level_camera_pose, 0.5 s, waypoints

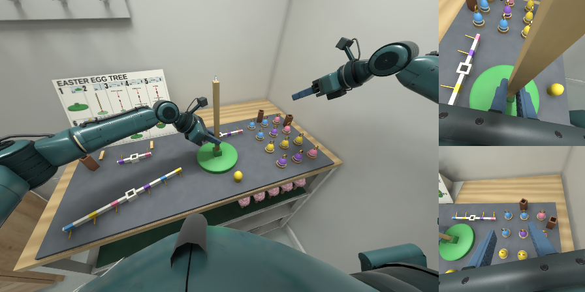R 285 224 486, -41 66 63, 83 0 55, 56. L -11 367 409, 68 70 21, 30 0 -95, 15. Base. Camera 1340, 0 70 72, 100 0 0
R571556371459566563583500555056 L497592352568570521530500405015 B500500500

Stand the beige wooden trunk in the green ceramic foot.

R571556372458566562583500556056 L497592352567571522531500405034 B501500500
